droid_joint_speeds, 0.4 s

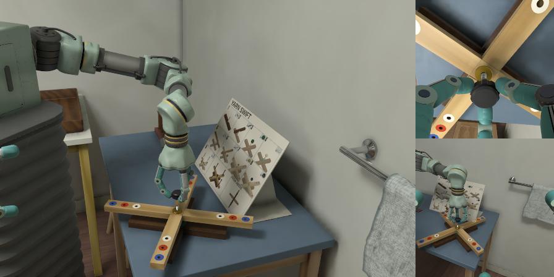R joints 14 29 27 134 -105 95 -118, 390 -200 1168, 43 90 -7, 82 -42 -39, 142, tips 0 -82 147, 71 41 147, -71 41 147. L joints 69 46 -81 109 -140 107 111, 463 226 898, 1 -1 -100, 12 99 0, 28, tips 0 22 146, 19 -11 146, -19 -10 146. Torso joints 418. Base. Camera 929 -554 1477, -40 82 -42, 89 45 2

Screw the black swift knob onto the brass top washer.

[0.00, 0.00, 0.00, 0.00, 0.00, 0.00, 0.00, 0.00, 0.000, 0.000, 0.000, 0.000, 0.000, 0.000, 0.000, 0.000, 0.000, -0.04, -0.03, -0.04, -0.01, -0.07, -0.02, 0.04, 0.91, 0.000, 0.000, 0.000, 0.001, 0.003, 0.002, 0.000, 0.000, 0.000, 0.000, 0.000, 0.000, 0.000]
